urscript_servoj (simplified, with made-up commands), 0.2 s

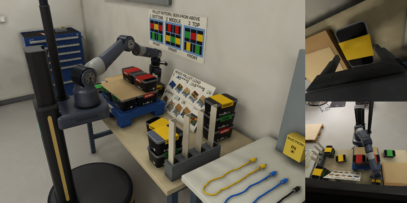R joints -22 75 34 7 69 -162, 667 268 125, 0 12 -99, 2 -99 -12, 110. Torso joints 524. Base. Camera -231 -1360 841, 43 79 -44, 88 -48 -2
servoj([-0.3764, 1.3057, 0.5924, 0.1224, 1.2004, -2.8235])
rq_move(0)
set_torso([0.524])
set_base([0.000, 0.000, 0.0000])

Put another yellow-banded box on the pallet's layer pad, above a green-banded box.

servoj([-0.3759, 1.3092, 0.5877, 0.1215, 1.2039, -2.8244])
